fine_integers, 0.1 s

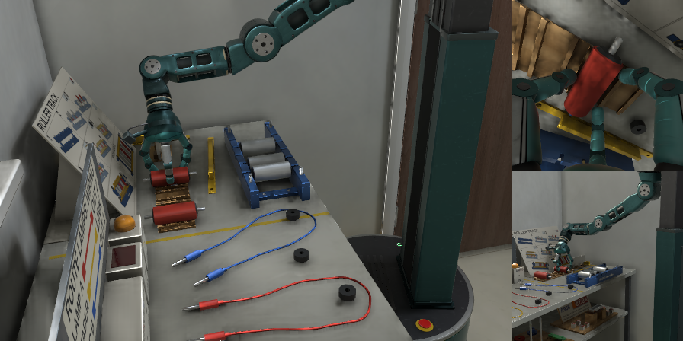R 593 195 38, 0 0 -100, 27 -96 0, 61, tips 0 -38 153, 34 19 153, -34 19 152. Base. Camera 277 1278 603, 8 -88 -46, -100 -7 -5
59320,19525,3770,31101,4345,-1,6070,0,-3830,15257,3352,1935,15282,-3373,1948,15219,0,0,0

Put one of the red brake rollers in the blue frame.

59401,19462,3461,31106,4340,29,5341,0,-3634,15207,3004,1737,15182,-3078,1800,15169,-1,0,-2
